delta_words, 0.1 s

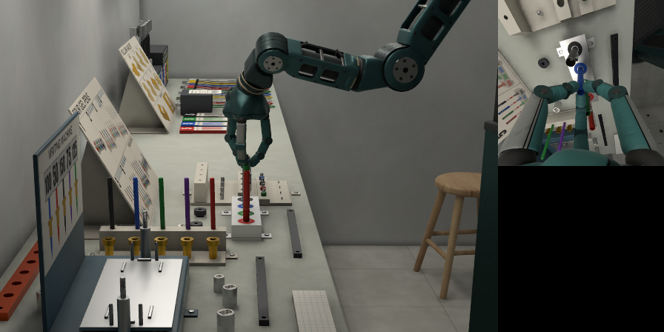R -2 429 1694, 0 100 -1, 72 -1 -69, 8, tips 0 -12 152, 11 6 152, -11 6 152. Base. Camera 564, 0 25 97, 100 -1 0

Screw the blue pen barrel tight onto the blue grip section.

R left 1 up 1 cw 31 close 8t500507497i492496496m508495496 B500500500
